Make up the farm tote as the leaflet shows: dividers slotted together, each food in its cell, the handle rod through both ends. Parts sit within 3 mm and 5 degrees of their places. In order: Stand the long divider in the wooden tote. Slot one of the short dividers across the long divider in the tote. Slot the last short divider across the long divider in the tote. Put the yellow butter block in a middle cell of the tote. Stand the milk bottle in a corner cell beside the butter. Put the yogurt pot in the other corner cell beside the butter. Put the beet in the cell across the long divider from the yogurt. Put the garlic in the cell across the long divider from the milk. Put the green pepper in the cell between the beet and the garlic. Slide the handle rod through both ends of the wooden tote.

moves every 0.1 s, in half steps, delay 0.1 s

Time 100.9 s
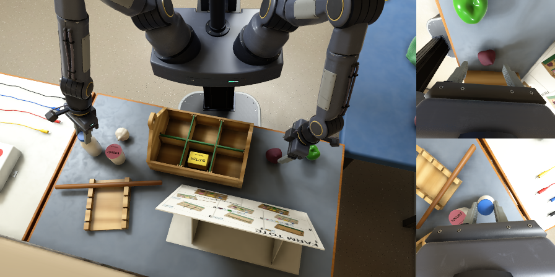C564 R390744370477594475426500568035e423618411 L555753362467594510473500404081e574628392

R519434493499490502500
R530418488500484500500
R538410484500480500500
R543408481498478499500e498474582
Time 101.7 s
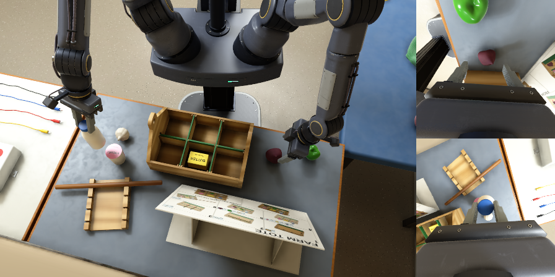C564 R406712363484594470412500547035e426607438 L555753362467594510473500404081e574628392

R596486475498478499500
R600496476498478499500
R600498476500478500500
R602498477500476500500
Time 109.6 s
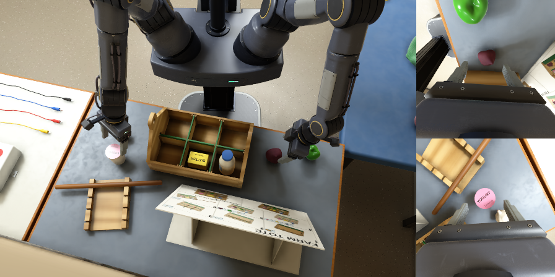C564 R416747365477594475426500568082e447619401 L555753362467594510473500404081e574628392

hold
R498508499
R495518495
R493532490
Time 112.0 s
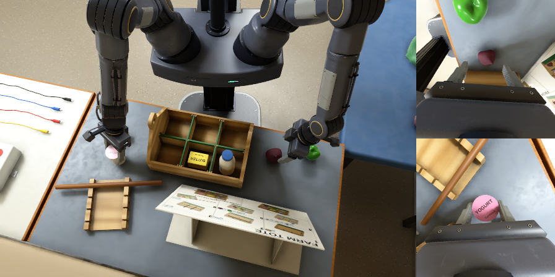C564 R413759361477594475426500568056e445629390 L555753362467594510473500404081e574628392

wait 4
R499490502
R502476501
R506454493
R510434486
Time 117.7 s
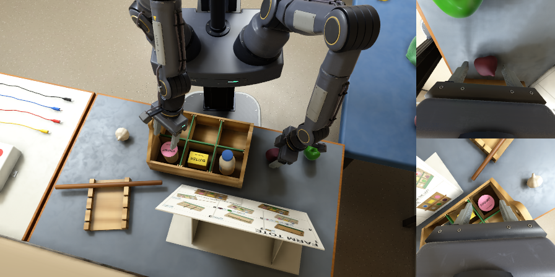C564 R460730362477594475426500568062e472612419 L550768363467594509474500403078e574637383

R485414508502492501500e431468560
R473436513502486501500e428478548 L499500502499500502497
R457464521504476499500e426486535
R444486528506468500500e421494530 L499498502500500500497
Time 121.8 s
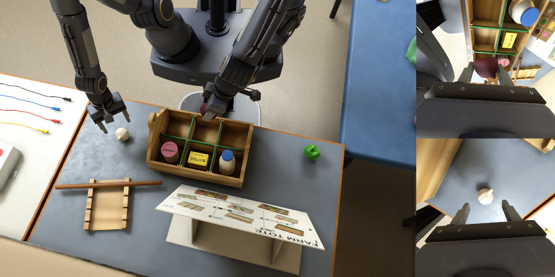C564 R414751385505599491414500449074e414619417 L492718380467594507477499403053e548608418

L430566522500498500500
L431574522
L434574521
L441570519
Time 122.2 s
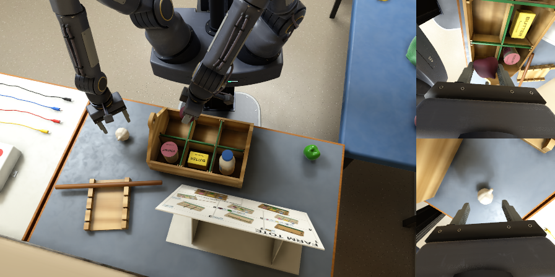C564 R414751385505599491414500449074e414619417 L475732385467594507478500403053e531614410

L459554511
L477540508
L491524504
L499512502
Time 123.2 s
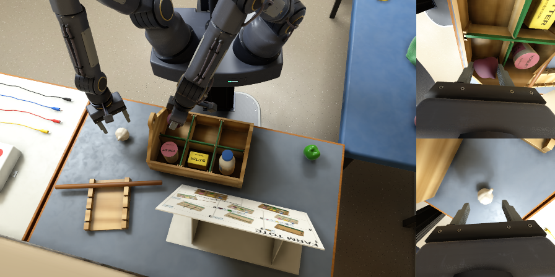C564 R414751385505599491414500449074e414619417 L464747388467594507478499403053e518624402

L504498501
R504498501
L504498501
hold
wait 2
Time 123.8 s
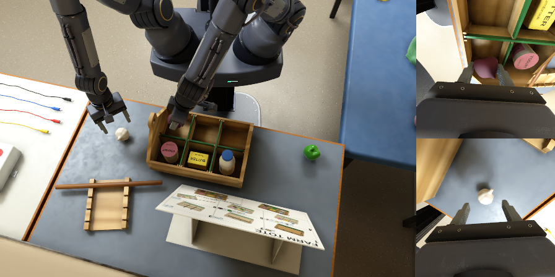C564 R415751385505599491414500449074e414619417 L465747388467594507478499403053e519624402

L501508502
L503522503500498500500
L503538503
L501550502
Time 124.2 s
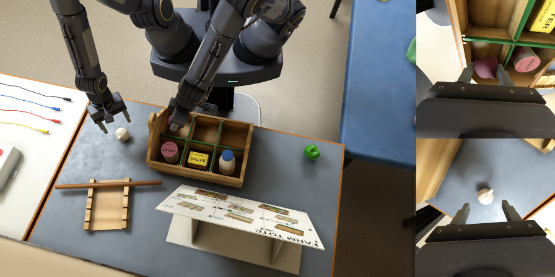C564 R415751385505599491414500449074e414619417 L465751388467594507478500402053e518625401

L502556501
L502556501
L501546502
L501532502
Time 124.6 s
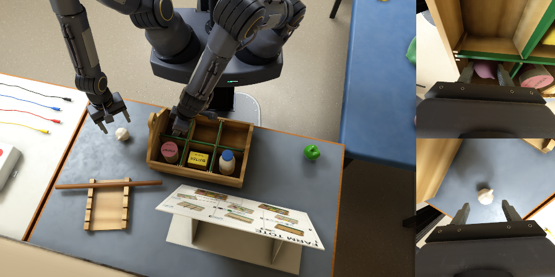C564 R415751385505599491414500449074e414619417 L465764388467594507478500402053e514636392

L501518502
L502510501499500502510
hold
L504502501500500500500
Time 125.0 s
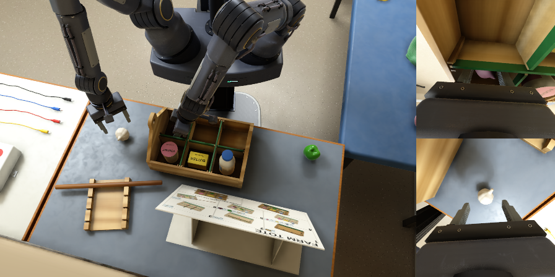C564 R415751385505599491414500449074e414619417 L465767388466594507478499402053e514639389

hold
hold
hold
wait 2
R502510501 L501480502
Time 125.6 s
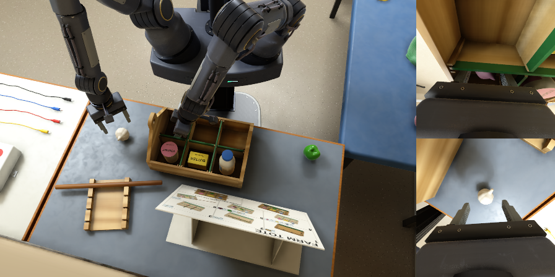C564 R415751385505599491414500449074e414619417 L465767388466594507478500402063e514640389

R502524501 L501460502
R504542499 L504436501
R505554495500502500497 L513418499501502498500
R504554495 L534412497497508495500
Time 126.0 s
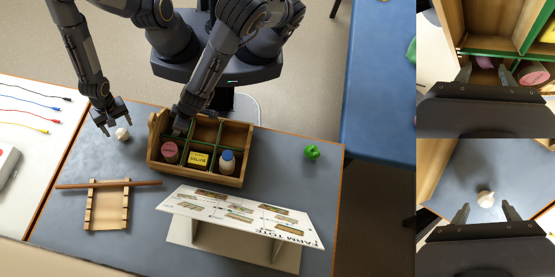C564 R415760384505599491414500449074e412626408 L466755388467594507478500402063e517629397

R503546497 L554414492496512493500
R504528499499500502497 L571422491494514492500
R502514501 L582428488493516490500
R502504501500500500497 L587430487491518487500e563454551
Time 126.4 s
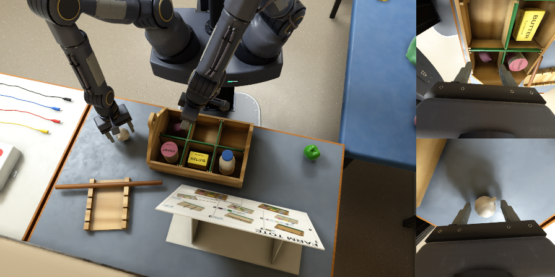C564 R415767383505599491414500450068e411631402 L478739386472596506469497405063e525618407

L587430487491520487500e565460549
R501498502500500500497 L591434486493520488500
L593446487493518488512
R501498502500500500497 L598464484491518487500
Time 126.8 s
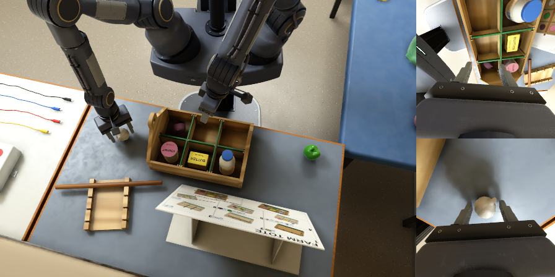C564 R415768383505599491414500450062e411632402 L497725382481598504456495410063e540608418

L607482482491518487500
R502498501500500500497 L609494481493518488500
L609498481493518488500
R501500502500500500497 L609500481491518487500
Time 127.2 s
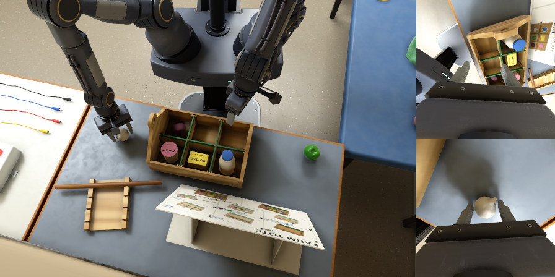C564 R415768383505599491414500450056e410632402 L519721378490599500444494418075e552605424

L600502484493516490500
R501498502499500502497 L578500489494512492500
L550500491496508493500
R500498500500500500497 L526500497
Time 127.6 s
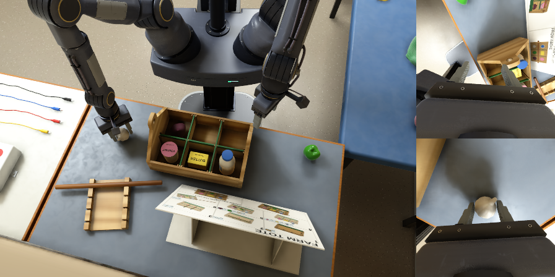C564 R416768383505600491414500450050e411632402 L538721374496600495435494424075e561605427

hold
R499498502498500499497
hold
hold
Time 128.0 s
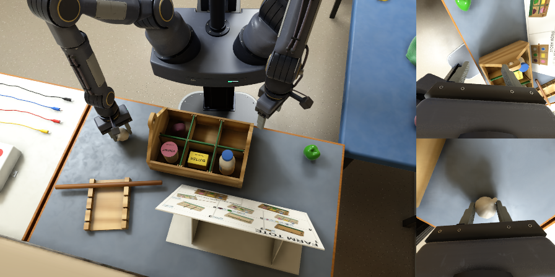C564 R415768383505599491414500450047e410632402 L540721374498600495434495425075e562605427

hold
hold
R502490501 L517502499498502499500
R504476501 L535506495497506497500
R508452502 L556520493495510495500
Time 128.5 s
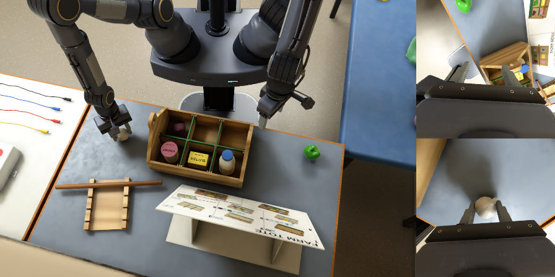C564 R415766383505599491414500450046e411631402 L542722373498600494433494426075e562605427

R512428501 L574536488494514492500
R518410501500498500500 L583552486493516490500
R525404499 L583558486493516488500
R527398499 L583562486493518488500
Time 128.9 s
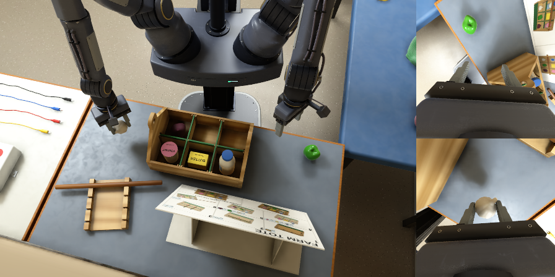C564 R418750383505599491414500449046e416620413 L558731370504599490425496434075e563607422

R527398499 L581562485491518489500
R527396499 L579560487491516489500
R527400499 L567556490492514492500
R538412498 L550546491496510493500
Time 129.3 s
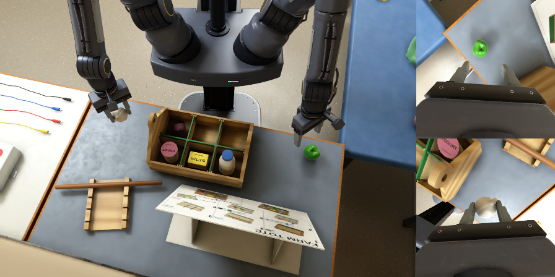C564 R424728382505599491414500449046e422609434 L575744367510598483417499444075e565613408

R552430498500498500500 L531534494497506495500
R573460498 L513520497
R593482495 L504510501
R603496496 L499504502
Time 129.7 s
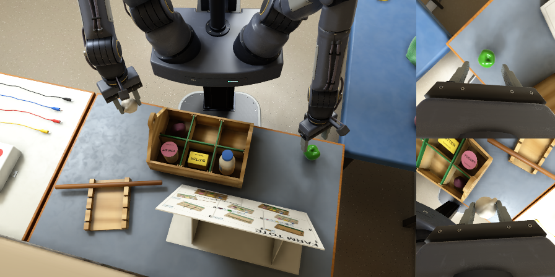C564 R438715382505599491414499448046e423606446 L581751366512598481415500447075e567619399

R607500495
R607500495501498498500
R605498494
R607498497e548498455
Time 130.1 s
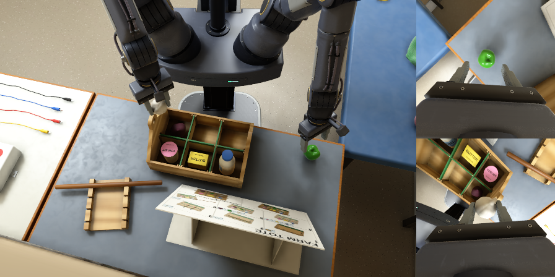C564 R461715380505599491415500447046e428606439 L581752366512598481415500447075e566619399

R607502497
R603510496
R595522495
R590542496500498500500
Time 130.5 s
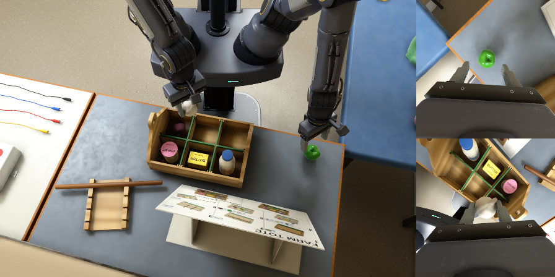C564 R483717379505599491415500448046e439606429 L581751366512598481415500447075e566619399

R582558498
R580570497
R576570496
R571566497
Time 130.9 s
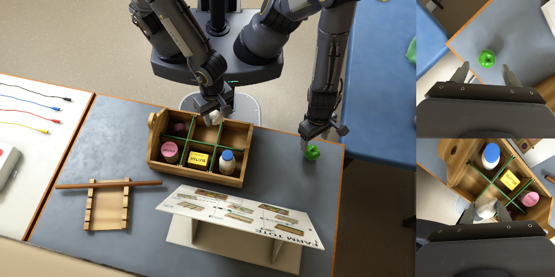C564 R502730378504600492415499447046e458611415 L581752366512598481415500447075e566619399

R565564497499498498500
R546552498
R527538499
R510522501
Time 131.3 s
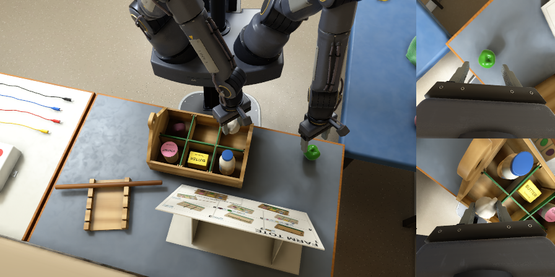C564 R514743377505599491416500446046e475619407 L581752366512598481415500447075e566619399

R502512501
hold
hold
R497498503
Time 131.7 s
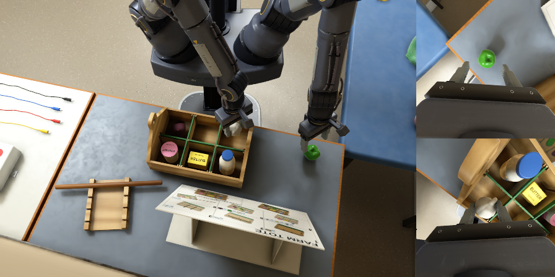C564 R515746377506599491416500446046e478621405 L581752366512598481415500447075e566619399

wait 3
R498498501 L496498501
R495498503
L495498503
L497498503
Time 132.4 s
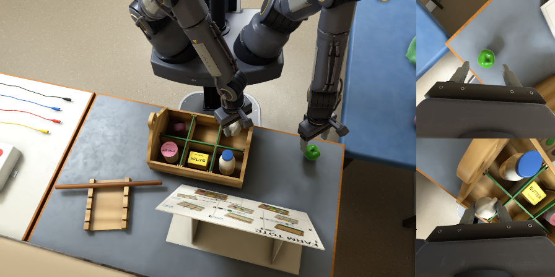C564 R515746377505599491416500446046e477621406 L581752366512598481415500447075e566619399

hold
hold
R500510500
R500524500
R499542502
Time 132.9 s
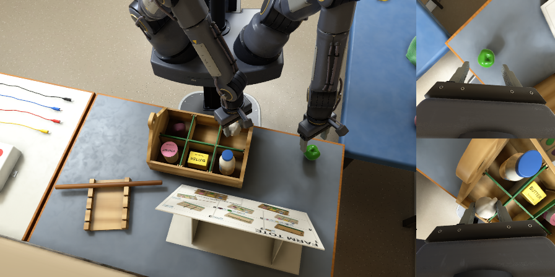C564 R515747377506599491416500446046e478621405 L580751366512598481415500447075e566619399

R499552502
R499556502
R499556502
R498544501
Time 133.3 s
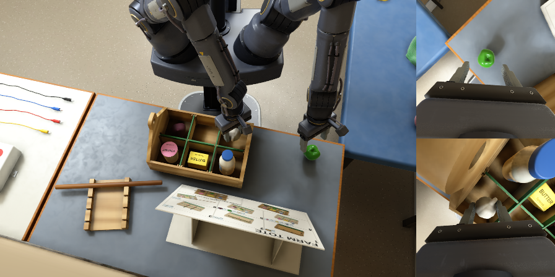C564 R515758377505599491416500446046e485628401 L580751366512598481415500447075e566619399

R498532501
R498518501
R499510504500500500513
R499502502
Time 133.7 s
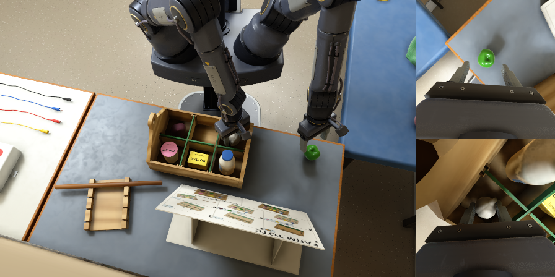C564 R515765377505599491416500446046e489634398 L580751366512598481415500447075e566619399

hold
hold
hold
hold
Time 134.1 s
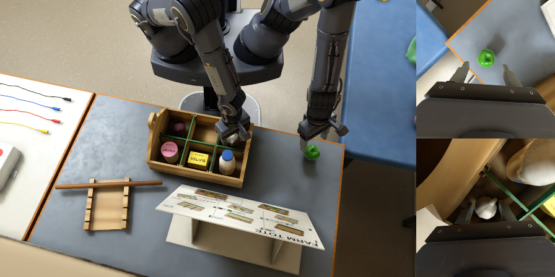C564 R515766377505599491416500446059e490634398 L580752366512598481415500447075e566619399

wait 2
R498482501 L500508500
R497464503 L501522496
R495440503500502500500 L503540490498502499500
R493424502502506499500 L503552488498504499497
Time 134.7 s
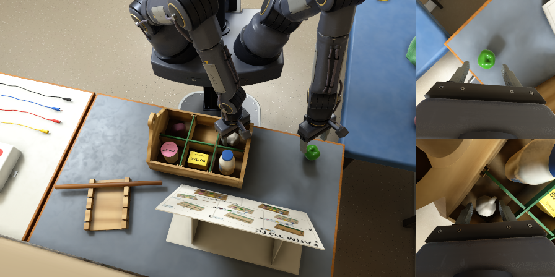C564 R515761377505599491416500446059e485629401 L581755365511598481415500447075e565623393

R482430505505514495500 L505548491
R470448510508522492500 L504538495
R462462510513528491500 L501524496500500500497
R457468511515532492500 L501514498
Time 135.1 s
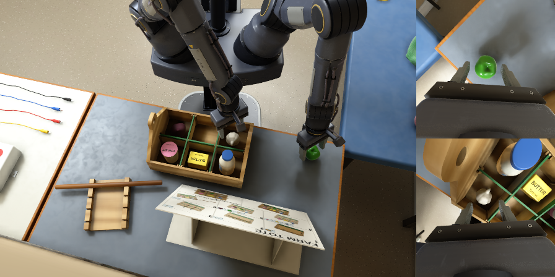C564 R512748378508600494411504455059e475622403 L582764363511597481414500448072e565630387

R457472511515534492500 L498504499498500499497
R457472511513534489500
R456472510513532489500 L499498502500500500497
R457472511513532489500
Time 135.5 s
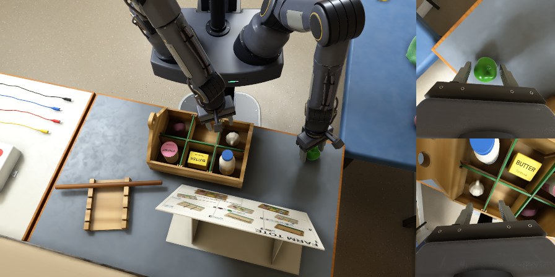C564 R503742380515599502403515479059e460618404 L582766363511597480414500448066e565632385

R457472511515534490500 L499498502500500500497
R457470511515534492500
R458470509515532492500 L499498502501500498497
R458472509513532489500
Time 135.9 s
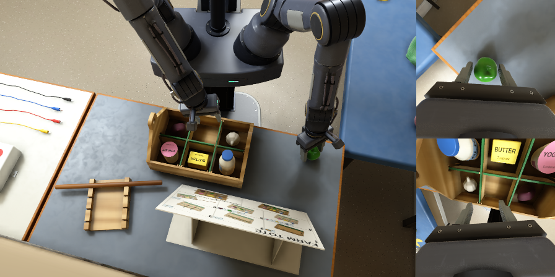C564 R494736382523597508403523506059e446615408 L582766363511597480414500448060e565632385

R460474510513532489500 L498498501500500500497
R462474510513530491500 L499498502
R471478506510522494500 L499498502500500500497
R482486505507516496500
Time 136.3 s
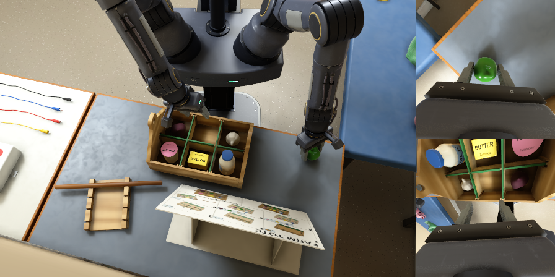C564 R485730383533594511409528531059e435613414 L582766363512597481414500448054e565632385

R491494504 L500500500500500500497
hold
L499498502500500500497
hold
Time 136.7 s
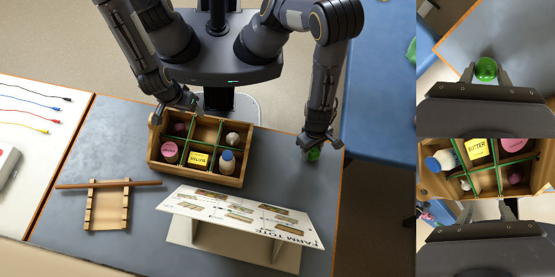C564 R482728384535593511412529539059e432612416 L582766362512597481414500448048e565632385

hold
L499500502498500499497
R498496501501502498500 L499494502
R491492502502508499500 L499484502
R482486505505514495500 L493466504
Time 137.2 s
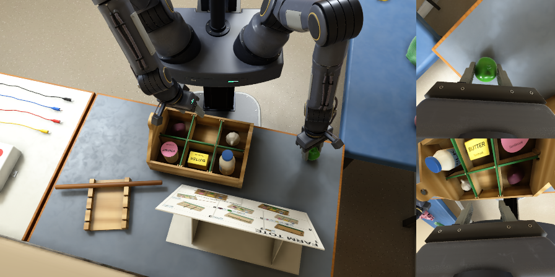C564 R482728384536593511413529540059e432612417 L582766362512597480414500448046e565631386

R473480509508522492500 L481448507
R464476509513528491500 L466428509
R460474508513530491500 L453418512
R460472508513530491500 L442414513
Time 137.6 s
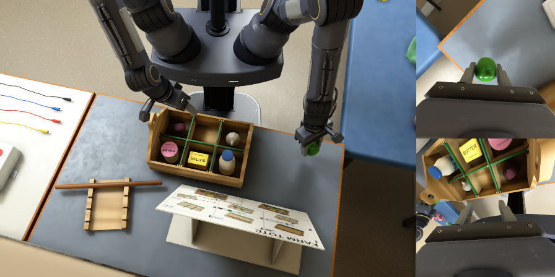C564 R477724385542590511421530554059e428611422 L578755363512597480414500448046e562623394

R460472508513530491500 L442414515
R461472506513532491500 L442412515e489448592
R461472506513532491500 L440410512e502456596
R462472508513530491500 L438420514500498500500e503468586
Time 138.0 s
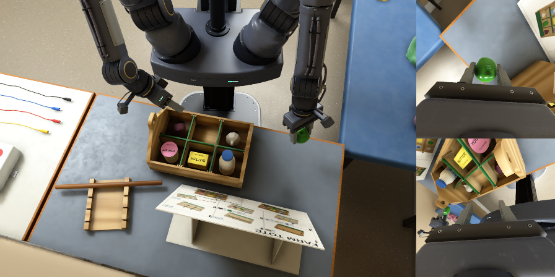C564 R468718386550586509439529574059e423609431 L565736366512597480414500448046e556609413

R463472506513530491500 L434432515e500480568
R463472506513530491500 L423450516e489486547
R461472506515532490500 L412472519e470492525
R461474506515532492500 L405490521e454498510
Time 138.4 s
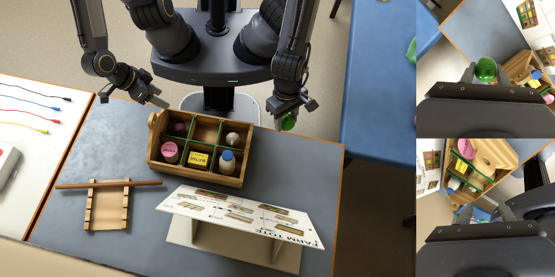C564 R460712387558581504460524588059e421608439 L550721369512597480415500448046e556604429

R461472506513532491500 L400498522
R461472506513532491500 L398502523
R461472506513530491500 L403506521499498502500
R461472506513530491500 L405518521
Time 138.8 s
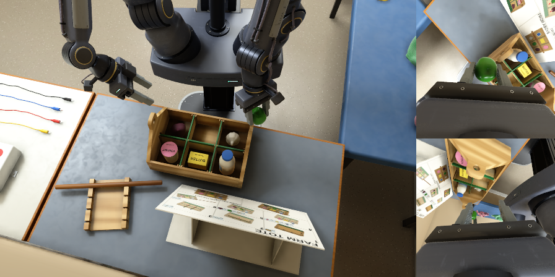C564 R451706388564577498484516597059e421607446 L529720374513597480415501447046e544604431

R461472506513530491500 L409534520
R462472504513530491500 L416548518
R463474504513530491500 L420556517
R472478505510524493500 L425558516
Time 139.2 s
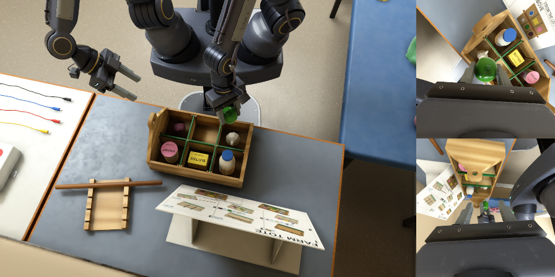C564 R442700388568573490508507599059e422607451 L509728378513597480415500447046e527608429

R480484505508518494500 L427558517
R491490504505510497500 L440550514
R498496501 L462540510
R501498502 L482528505
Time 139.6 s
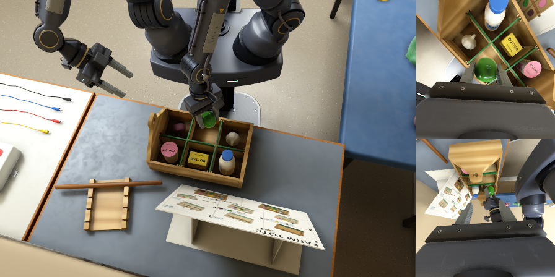C564 R437697389569571485522500598059e422607454 L493740381513597481415500447046e509616427

L495516503
L500506500
hold
hold
